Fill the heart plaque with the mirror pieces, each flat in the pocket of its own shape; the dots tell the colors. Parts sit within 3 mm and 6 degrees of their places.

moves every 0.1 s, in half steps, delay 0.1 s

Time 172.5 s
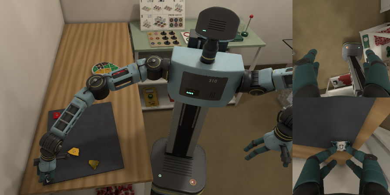C545 R394743365467593482547500412017t518484631i519517631m481517631r481484631e451673438 L617680358500600500402500518112t519566631i519434631m481434631r481566631e675619409

Rt500505500i500495500m500496500r500505500
Rt500503499i500496498m500497499r500503499
Rt500506497i500488495m500490496r500510496
Rt500511495i500481491m500484493r500516492
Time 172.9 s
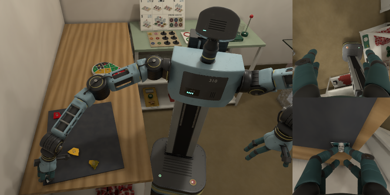C545 R395743365467593482547500412011t518486631i519514631m481512630r481489631e451673438 L618680358500600500402500518112t519566631i519434631m481434631r481566631e675619409

Rt500512495i500480491m500485493r500515492
Rt500512495m500488494r500512494
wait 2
R502496502
R502486504
R502468508500498500500
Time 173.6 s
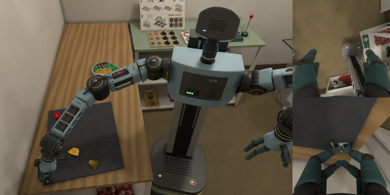C545 R395743365467593482547500411009t518487630i519512631m481506628r481495628e451673438 L617680358500600500402500518112t519566631i519434631m481434631r481566631e675619409

R501450516500494500500t500508497i500487495m500494497r500506497
R502446538500486500500t500505498i500491497m500499499r500501499
R503454564500476500500t500506498i500489496m500497499r500503499
R505468600500464500500t500508498i500487495m500494498r500506498
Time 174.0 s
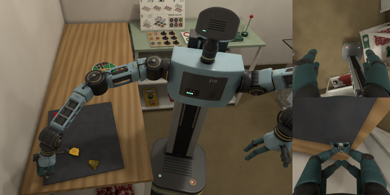C545 R395736368468593481551500414009t518487630i519513631m481507628r481494628e449670443 L617680358500600500402500518112t519566631i519434631m481434631r481566631e675619409

R505478630500452500500t500509497i500485494m500492497r500508497
R506484653500444500500t500511495i500483492m500490495r500510495
R507486665502440498500t500512495i500481491m500489494r500511494
R509490669502438498500i500480491m500488494r500512494e527450640
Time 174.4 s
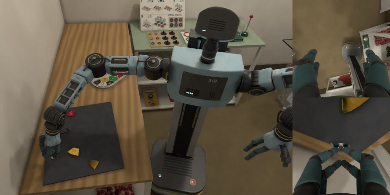C545 R396732393475592471576501435009t518487630i519512631m481506628r481495628e446660473 L617680358500600500402500518112t519566631i519434631m481434631r481566631e675619409

R509494669502438498500
R509496671500438498500
R509498671500438498500
R509496673500438498500e551496593
